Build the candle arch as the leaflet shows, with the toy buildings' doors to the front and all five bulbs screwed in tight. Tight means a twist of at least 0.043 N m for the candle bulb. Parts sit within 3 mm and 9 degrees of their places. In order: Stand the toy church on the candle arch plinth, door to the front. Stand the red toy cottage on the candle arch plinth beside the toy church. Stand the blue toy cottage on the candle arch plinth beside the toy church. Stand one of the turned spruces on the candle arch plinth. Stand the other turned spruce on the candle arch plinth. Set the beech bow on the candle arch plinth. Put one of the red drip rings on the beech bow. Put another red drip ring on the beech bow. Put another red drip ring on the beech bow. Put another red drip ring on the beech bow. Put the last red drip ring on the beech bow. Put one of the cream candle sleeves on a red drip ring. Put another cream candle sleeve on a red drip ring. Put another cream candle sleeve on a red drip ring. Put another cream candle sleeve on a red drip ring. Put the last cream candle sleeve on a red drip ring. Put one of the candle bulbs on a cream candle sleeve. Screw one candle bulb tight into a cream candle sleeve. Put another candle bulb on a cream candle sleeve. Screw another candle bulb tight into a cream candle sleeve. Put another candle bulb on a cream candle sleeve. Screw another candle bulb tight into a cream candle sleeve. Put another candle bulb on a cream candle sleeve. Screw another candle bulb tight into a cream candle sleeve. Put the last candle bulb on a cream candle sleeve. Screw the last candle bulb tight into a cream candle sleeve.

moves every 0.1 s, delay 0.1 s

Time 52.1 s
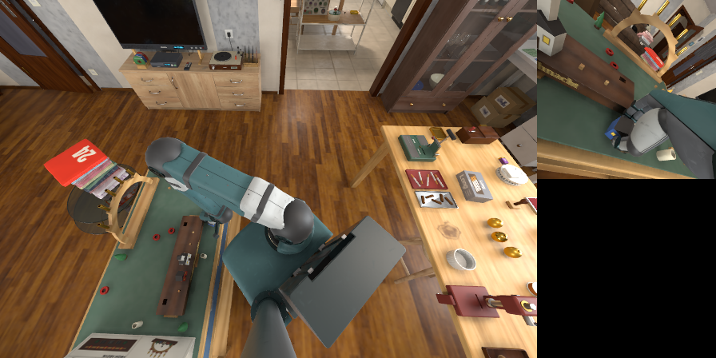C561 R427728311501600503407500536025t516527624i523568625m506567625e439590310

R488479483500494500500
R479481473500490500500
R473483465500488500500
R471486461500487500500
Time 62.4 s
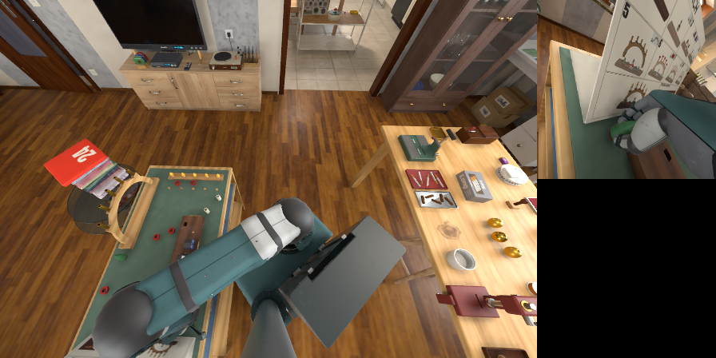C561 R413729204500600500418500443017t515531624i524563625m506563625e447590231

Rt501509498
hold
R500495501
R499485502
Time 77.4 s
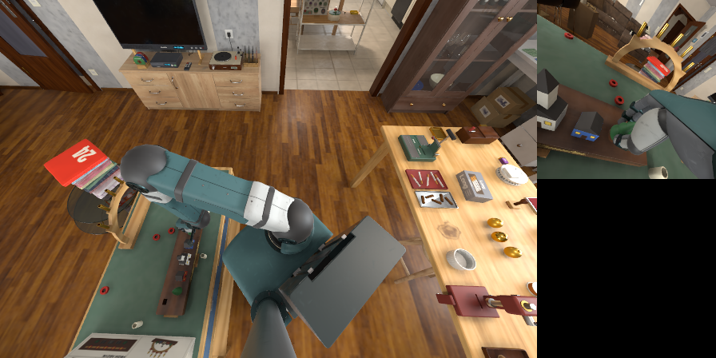C561 R405720297497599490406501535016t515531624i524561625m506562626e438579295

R500502500503494497500
R500502500503494497500
R500502500503495498500
R500502500502496499500
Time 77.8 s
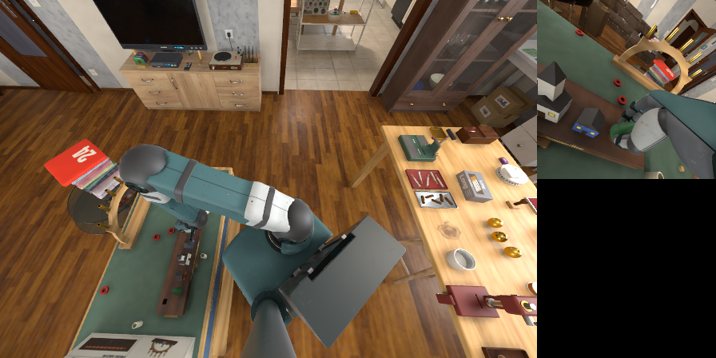C561 R405720297502600495404503528016t516531624i524561625m506562626e438579294

hold
hold
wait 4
R501502501500500499500
R500502501500499498500
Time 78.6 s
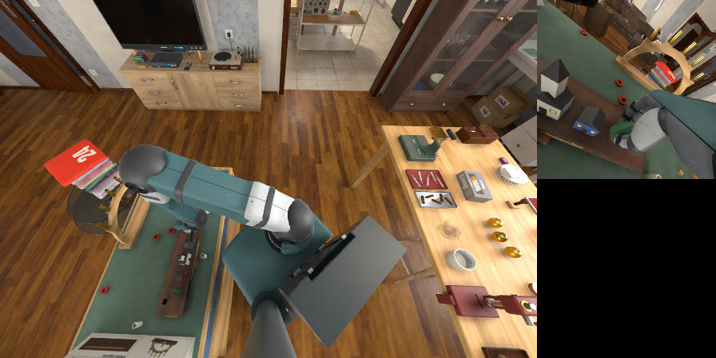C561 R405720297503600496403503525016t516531624i524561625m506562626e439578294

R500503501500499498500
R501505500
R501507501
R500500500
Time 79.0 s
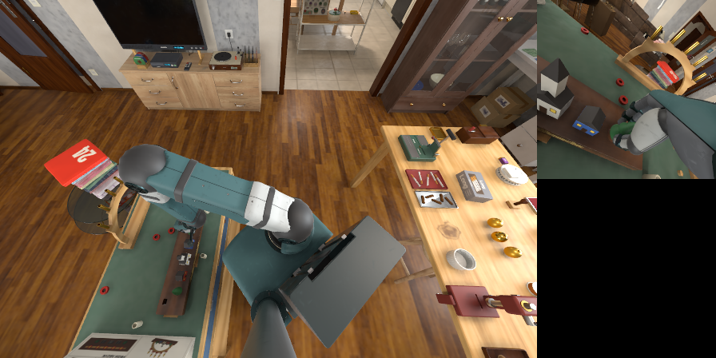C561 R405720297504600497403505524016t516530624i524561625m506561626e438578294

hold
hold
hold
hold
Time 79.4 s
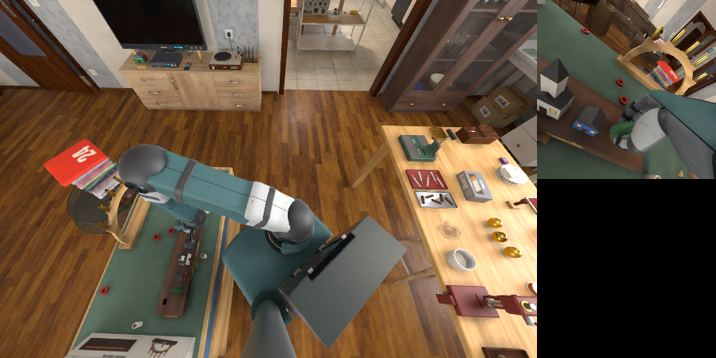C561 R405720297505600496403505524016t515530624i524561625m506561626e439578294

hold
R501501501
hold
Rt499510498m500494497
hold
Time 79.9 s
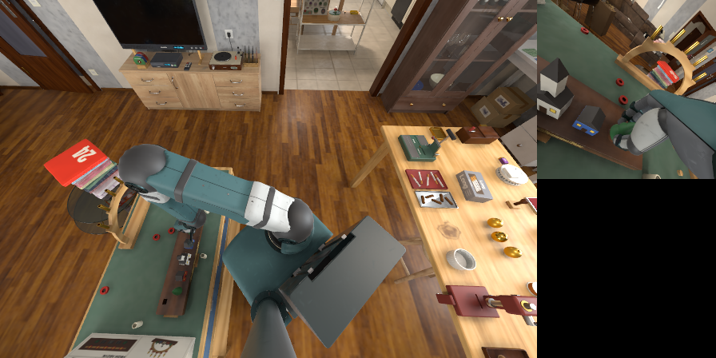C561 R405720297505600497403505524016t515530624i524561625m506561626e439578294

hold
R501500500
R500500500
R499499501
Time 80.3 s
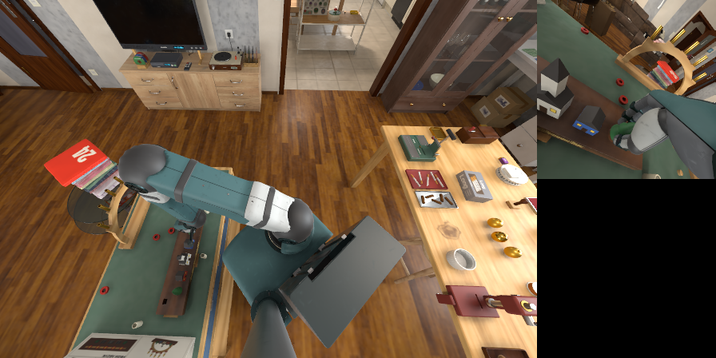C561 R405720297505600496403505524016t515530624i524561625m506562626e439578294

hold
hold
R500501501
hold
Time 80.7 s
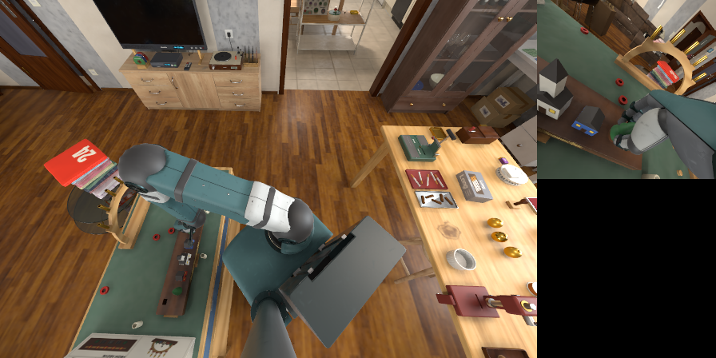C561 R405720297505600497403505524016t514530624i524561625m506562625e439578294

R500502501
hold
R500502500
hold
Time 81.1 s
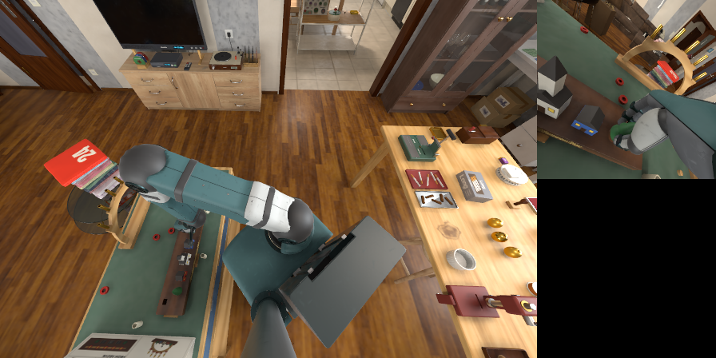C561 R405720298505600497403505525016t514530624i524561625m506562625e439578294

R501502499
R501502500t502510497i499496499
hold
R500502500
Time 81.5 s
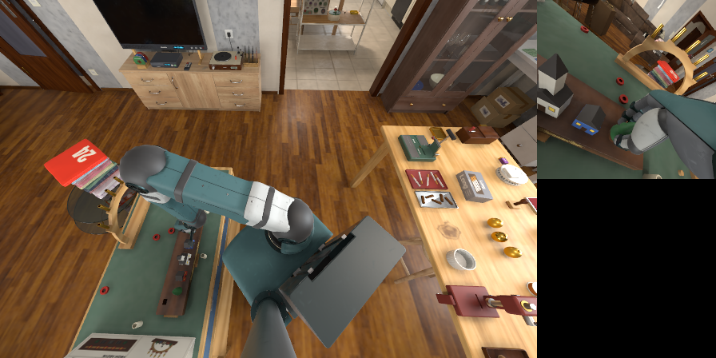C561 R405721298505600497403505525016t514531624i524561625m506562625e438579294

R500502500500499500500
hold
R501501500
R501502500
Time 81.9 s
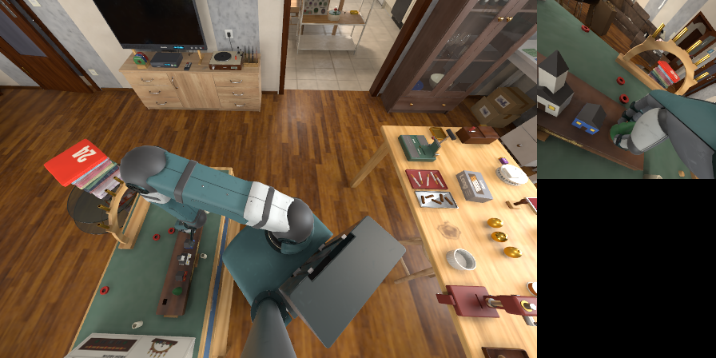C561 R405722298505600497403505524016t515531624i523561625m506562625e438580295

R501502500500500500500
R500502500
R500503500
R501503500500500500500
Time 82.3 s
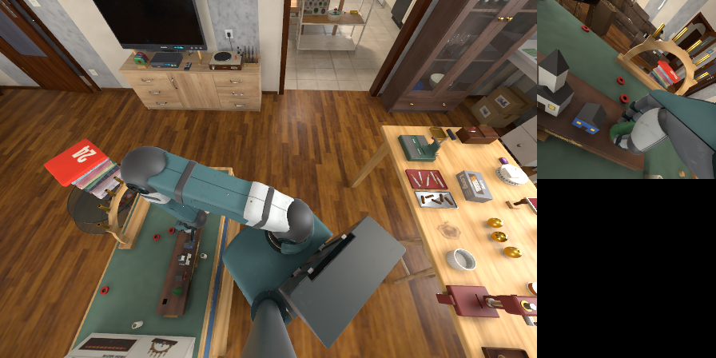C561 R405722298504600497403505524016t515530624i523561625m506562625e438580295

hold
R501502500500500500500
hold
R500502500500500500500
R500500500
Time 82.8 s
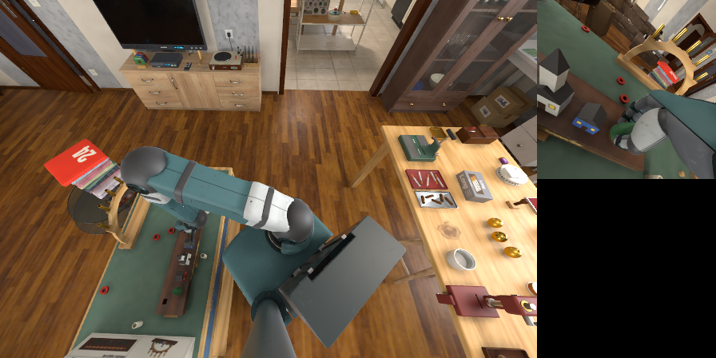C561 R405722298504600497403504524016t515530624i523561625m506562625e438580295

hold
hold
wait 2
R500497500
R500494500
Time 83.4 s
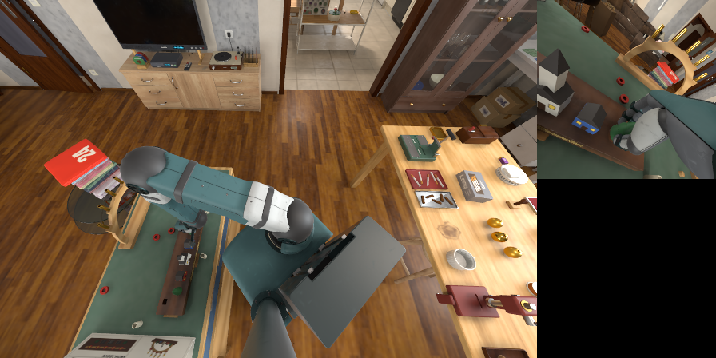C561 R405722298504600497403504524016t515530624i523561625m506562625e438580295

R500495500t500508498i500497499m500495498
R500497500t500507499i500498500
hold
Rt500507498
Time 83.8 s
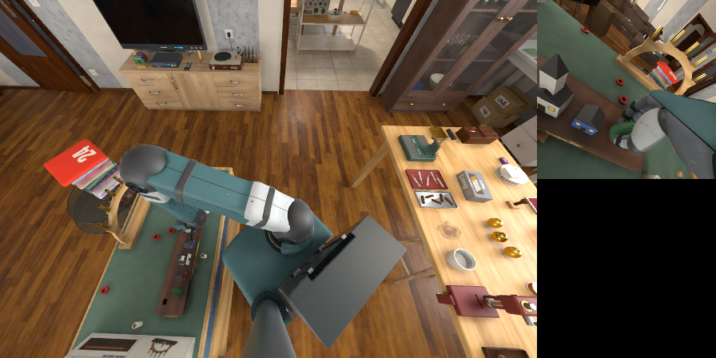C561 R405720298504600497403504524016t515530624i524561625m506562625e439579294

Ri499497499
hold
hold
hold
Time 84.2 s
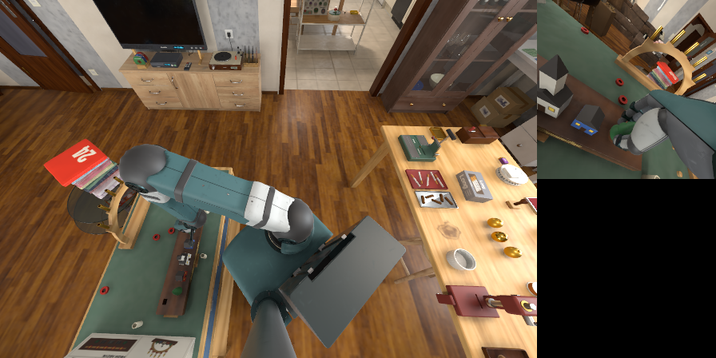C561 R405720298504600497403504524016t515530624i524561625m506562625e439578294

R501500500499502500500
R501500499497505500500
R501501499497505500500
R501503499t500508498
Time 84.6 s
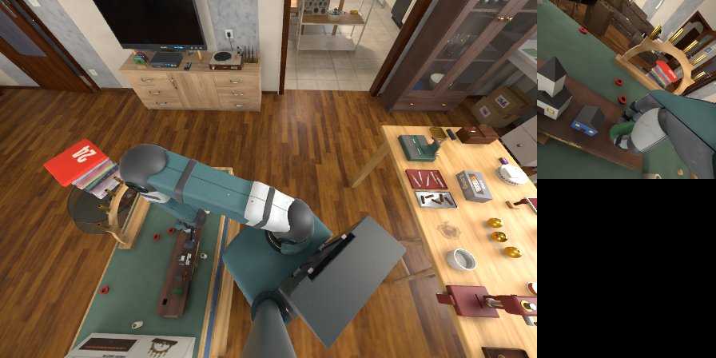C561 R405720298504600495404505527016t515530624i524561625m506562625e439578295

R502505499t501509498i499496499
R502507499t501510498m500494498
R501506499m500493497
R501506499i499495498
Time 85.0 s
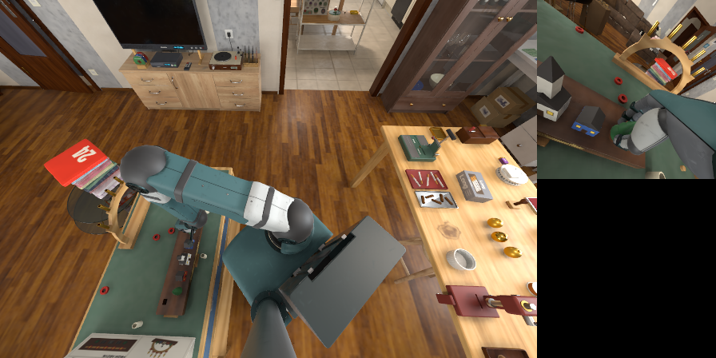C561 R405722297503600494404505529016t515531624i523561625m506563625e438580295

R501505499
R500500500500500500500
hold
hold
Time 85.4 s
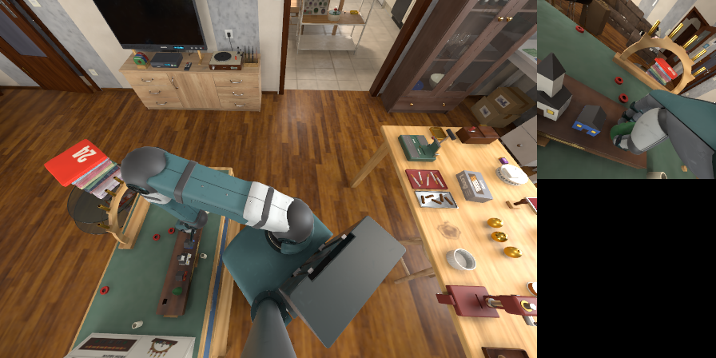C561 R405722298503600494404504529016t515530625i523560625m506562625e438580295

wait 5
R500501500
hold
R500502500
hold
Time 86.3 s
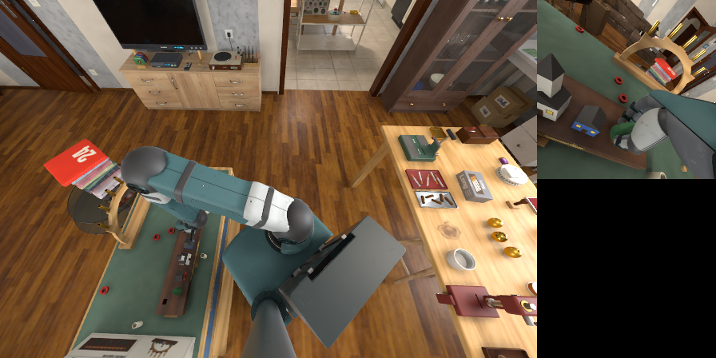C561 R405722298503600494404504529016t515530625i523561625m506562625e438580295

R501501500
R501500499
R500500500
R500499500
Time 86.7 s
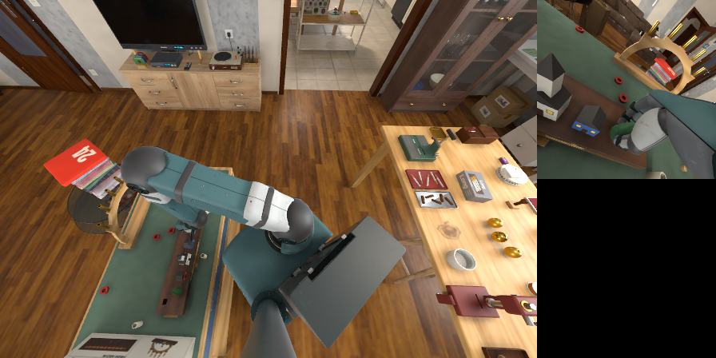C561 R405722297503600494404504529016t515530625i523561625m506562625e438580295

R499498499
R499499499
R499501500t501511497i500497499m500494498
R500502500
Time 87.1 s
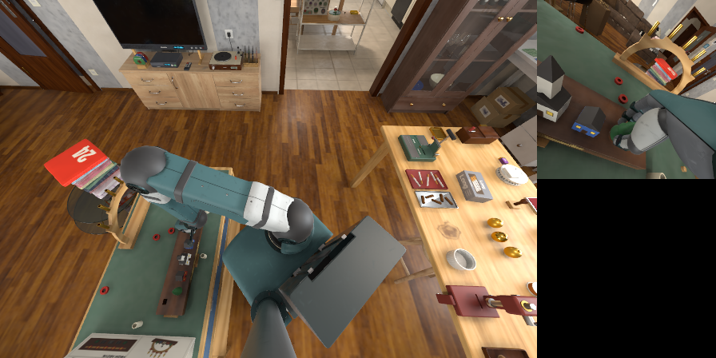C561 R405722297503600494404505528016t514530625i523561625m506562625e438580295

R500502500
R500502500
R500502499
R499501500
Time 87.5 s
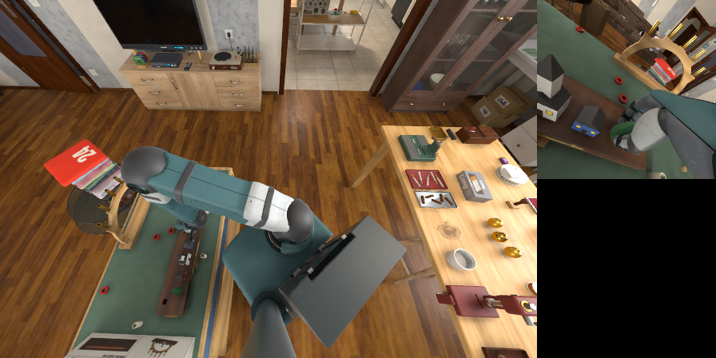C561 R405722298503600494404504529016t515530624i524561625m507562625e438580295

R500500501
hold
R500500501
R501499501
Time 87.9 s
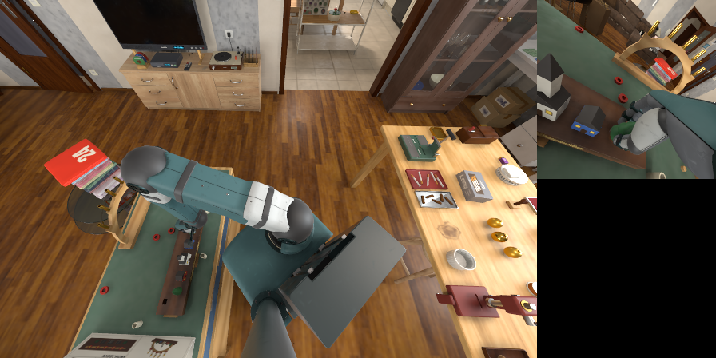C561 R405722298503600494404504529016t515530624i524561625m507562625e438580295

R502500500
R501501500
hold
R501502500
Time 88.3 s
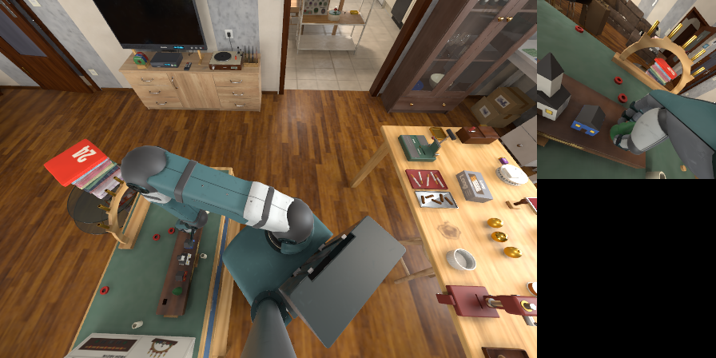C561 R405722298503600494404504529016t515530624i524561625m507562625e438580295

hold
R500502500
R500501500
R501500499
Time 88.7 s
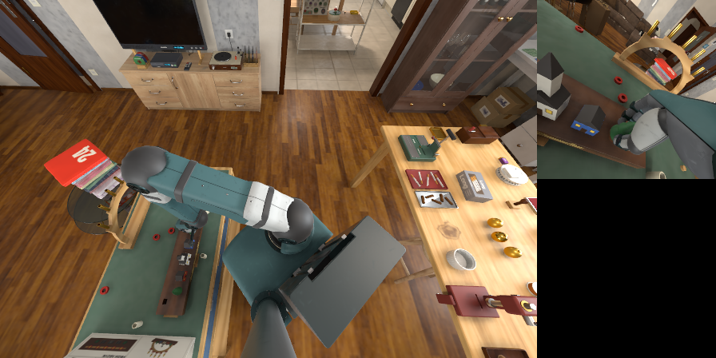C561 R405722298503600494404504529016t515530624i524561625m507562625e438580295

R502500498
R501499498
R500498498t502510497i499496499
R500499499
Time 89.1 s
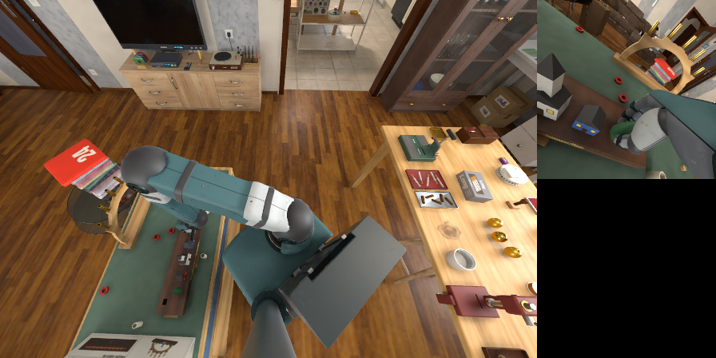C561 R405722297503600494404504529016t515531624i524561625m507563626e438580295

R500500500
R500502500
R500502499
R500502499
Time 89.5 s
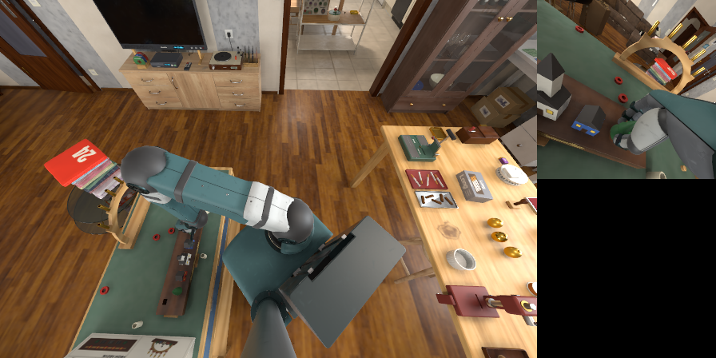C561 R405722298503600494404504529016t516531624i524562625m507563625e438580295

hold
R501501498
R499500497
hold
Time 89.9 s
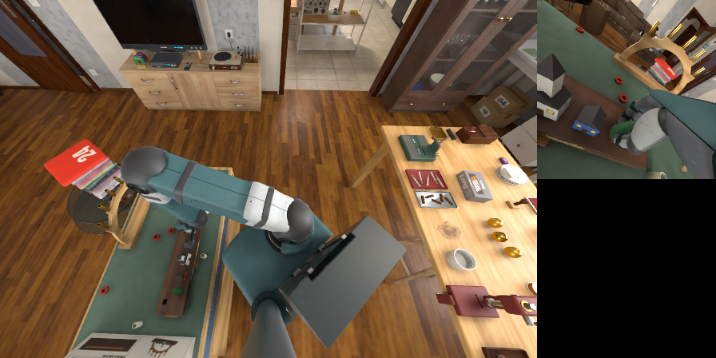C561 R405722297503600494404504528016t515531624i524561625m507563625e438580295

R499499499
hold
hold
R500500498
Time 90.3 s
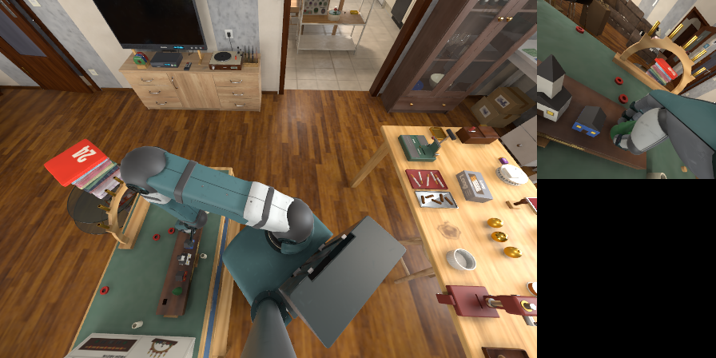C561 R405722297503600494404505528016t515531624i524561625m507562625e438580295

R500501499
R500502499
R500503499
hold
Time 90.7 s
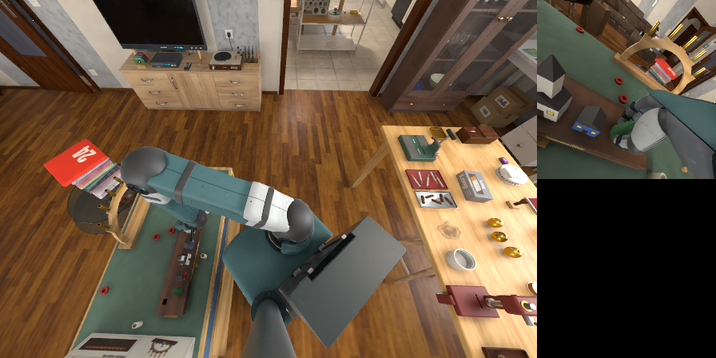C561 R405722297503600494404504528016t515530624i524561625m507562625e438580295

R499501500
R499500500
hold
R500501500
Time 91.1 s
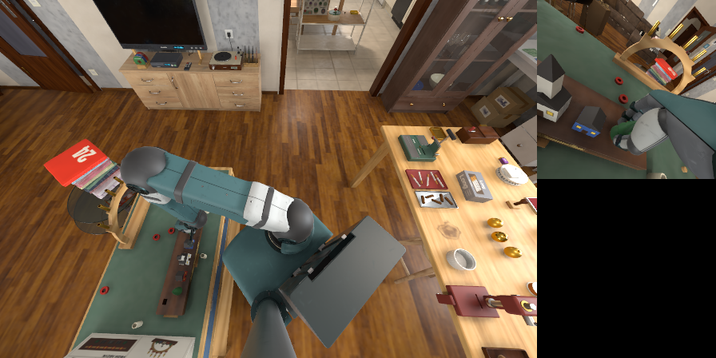C561 R405722297503600494404505528016t515530624i524561625m507562625e438580295

hold
R500502500
hold
hold
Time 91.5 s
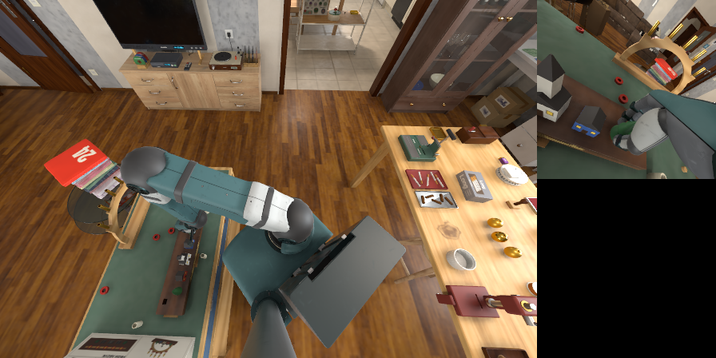C561 R404722297503600494404504528016t515530624i524561625m507562625e438580295

R499501502
hold
R500500502
R500499501
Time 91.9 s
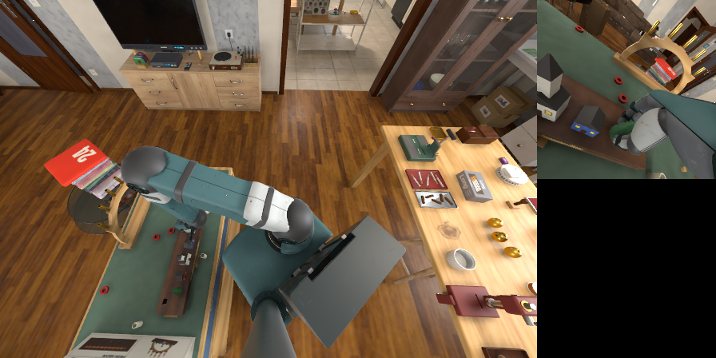C561 R404722298503600494404505529016t516530624i524561625m507561625e438580295

R500500501
R500501500t500509498i500498500m500496499
R500502500t500508498m500497499
Rt500509498m500496499
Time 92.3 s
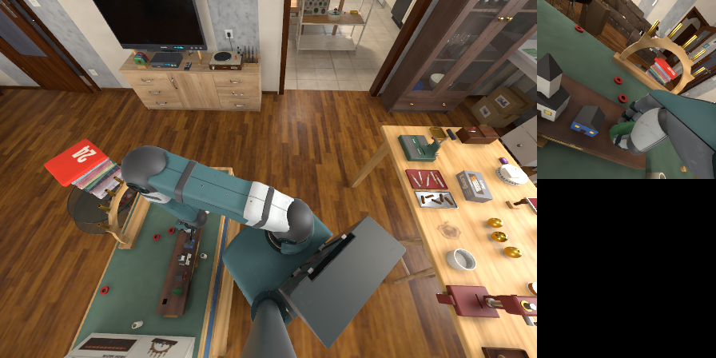C561 R405722298503600494404504529016t516530624i524561625m507562625e438580295

Rt500510497i499497499m499495498
R501502501t500511497i499496499
R501501501
hold
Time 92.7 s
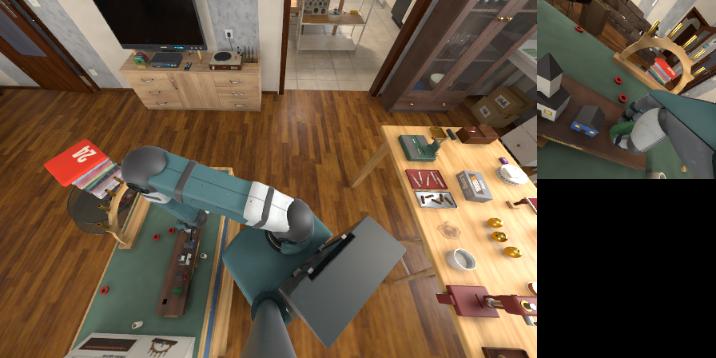C561 R405722298503600494404504529016t516530624i524561625m506561625e438580295

hold
hold
R501502500
hold
R502501501
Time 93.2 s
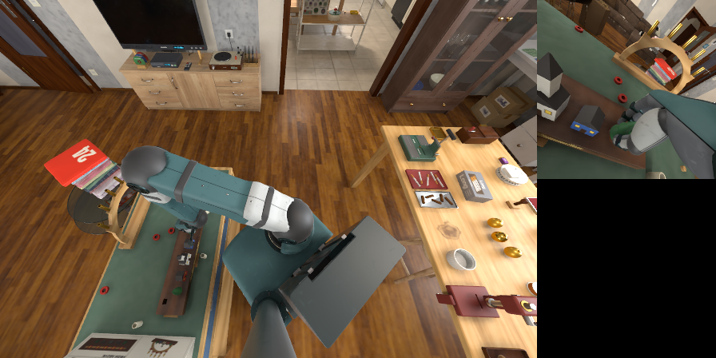C561 R405722298503600494404504529016t516530624i524561625m506561625e438580295

R503500501
hold
R503499499
R501499500
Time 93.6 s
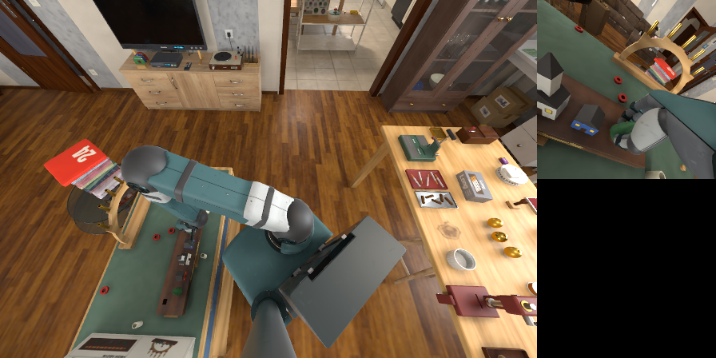C561 R405722298503600494404504529016t516531624i524561626m506562625e438580295

R500501500
R500502500t500507498
R500502500t499506498i499496498m500495498
R500503500t499507498
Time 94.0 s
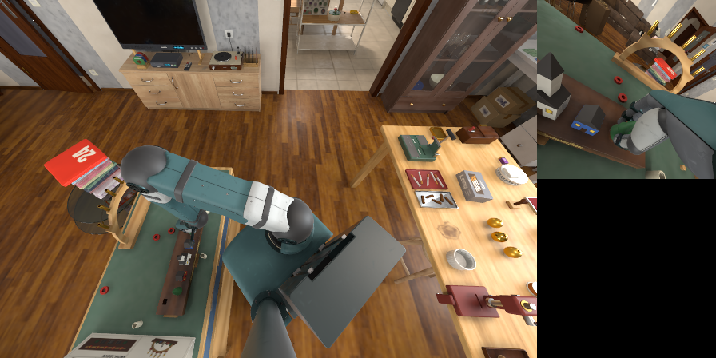C561 R405722298503600494404504529016t515531624i524561626m506562625e438580295

R501502500t500509498
R502500498t500510497i499496499
R500500499m500495498
R499501500m500494498
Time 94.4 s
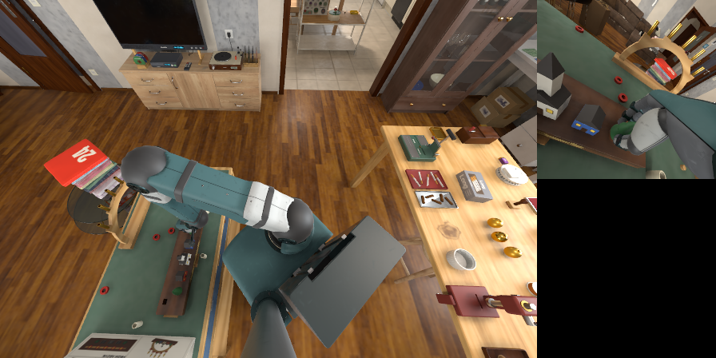C561 R405722298503600494404504529016t515531624i524562625m506563625e438580295

R500502500
Rt500507498
R500503500t501509498
R500502499
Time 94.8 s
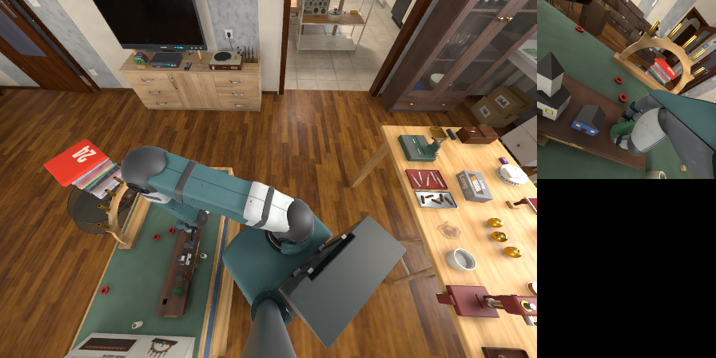C561 R405722298503600494404504529016t515531624i523561625m506562625e438580295

R501501498t501510498
hold
hold
hold
hold
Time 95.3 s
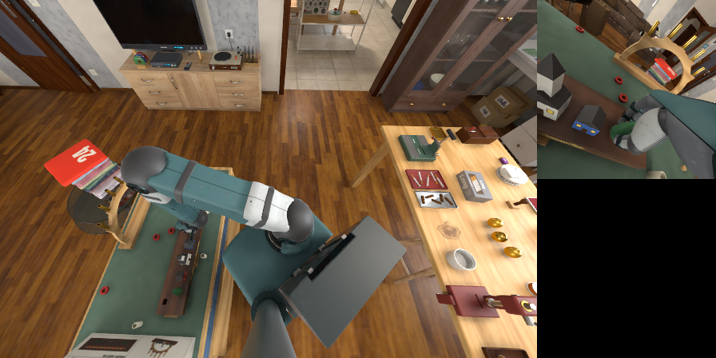C561 R405722298503600494404504529016t515531624i523561625m506562625e438580295

hold
R500501499
R499500497
hold
R499499497
R499498498
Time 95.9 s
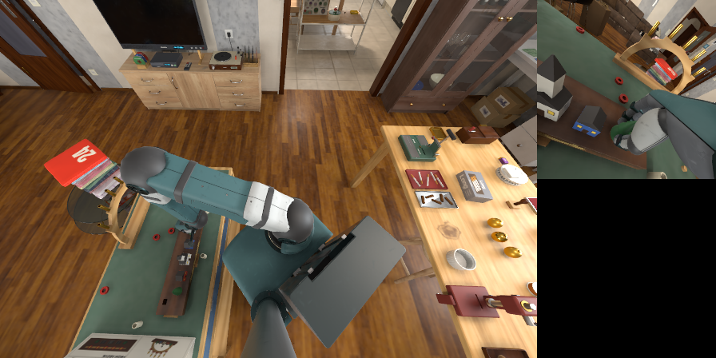C561 R405722297503600494404504528016t514531624i523561625m506562625e438580294

R500500499
R500501500
R500502500
R500502499
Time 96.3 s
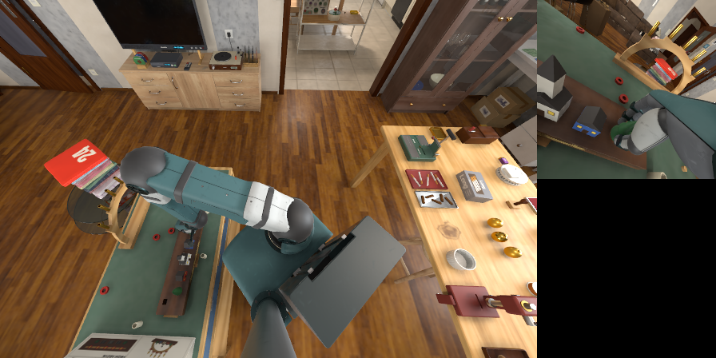C561 R405722297503600494404504528016t514531624i523561625m506562626e438580294

hold
R499502498
R498501499
R498500499
